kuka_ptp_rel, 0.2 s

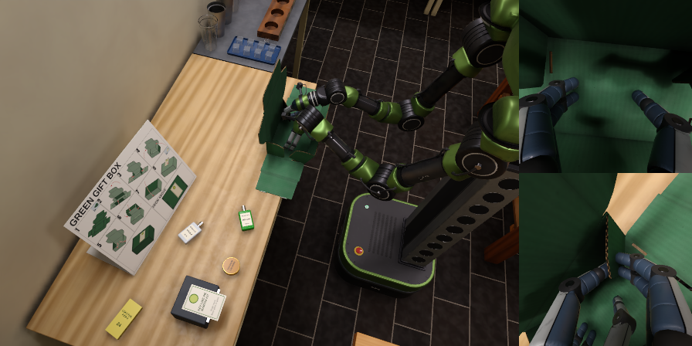R joints -17 11 106 6 -52 144, 659 -71 920, 55 -11 -83, -65 -68 -34, 0, tips 0 5 141, 12 22 145, -12 24 146. L joints -16 21 95 32 -90 109, 612 21 881, 27 4 -96, 1 -100 -4, 76, tips 0 47 145, 12 -45 147, -12 -46 147. Torso joints 577. Base. Camera 492 935 2089, 14 -51 -85, -95 -30 3

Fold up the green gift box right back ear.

R: PTP_REL {A1 -0.56, A2 -2.61, A3 0.99, A4 -0.75, A5 5.27, A6 -0.73}
R: GRIP(0.0)
R: SET_thumb({thumb_x 0.0, thumb_y 1.7, thumb_z -1.4})
L: PTP_REL {A1 -0.06, A2 0.03, A3 -0.02, A4 -0.03, A5 0.02, A6 0.06}
L: GRIP(82.4)
